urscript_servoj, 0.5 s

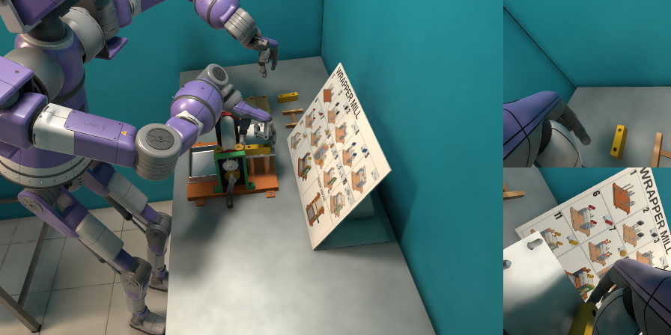R joints 88 -6 -91 85 20 -98 57, 485 121 118, 19 -44 -88, 93 36 2, 50, tips 13 -4 125, 14 78 126, 6 45 62, -10 43 56. L joints 107 78 -99 114 48 -89 110, 436 440 159, 0 0 -100, -36 -93 0, 19, tips 15 -23 124, 15 -71 126, 6 -43 74, -10 -40 66. Torso joints 466. Base. Camera 724 -669 878, -23 66 -71, 96 25 -7
servoj([1.5284, -0.1056, -1.5812, 1.4769, 0.3503, -1.7147, 0.9936]) # right
rq_move(122) # right
set_thumb([0.013, -0.004, 0.125]) # right
set_index([0.014, 0.078, 0.126]) # right
set_middle([0.006, 0.045, 0.062]) # right
set_ring([-0.010, 0.043, 0.056]) # right
servoj([1.8607, 1.3695, -1.7344, 1.9935, 0.8323, -1.5517, 1.9166]) # left
rq_move(205) # left
set_thumb([0.015, -0.023, 0.124]) # left
set_index([0.015, -0.071, 0.126]) # left
set_middle([0.006, -0.043, 0.074]) # left
set_ring([-0.010, -0.040, 0.066]) # left
set_torso([0.466])
set_base([0.000, 0.000, 0.0000])

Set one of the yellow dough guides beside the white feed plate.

servoj([1.5442, -0.1071, -1.5630, 1.4900, 0.3637, -1.7353, 0.9827]) # right
rq_move(96) # right
set_thumb([0.014, -0.011, 0.124]) # right
set_index([0.015, 0.088, 0.126]) # right
set_middle([0.006, 0.044, 0.066]) # right
set_ring([-0.010, 0.042, 0.060]) # right
servoj([1.7290, 1.4168, -1.7877, 1.7482, 0.7456, -0.9082, 1.3952]) # left
rq_move(80) # left
set_thumb([0.015, 0.010, 0.124]) # left
set_index([0.015, -0.104, 0.125]) # left
set_middle([0.006, -0.043, 0.073]) # left
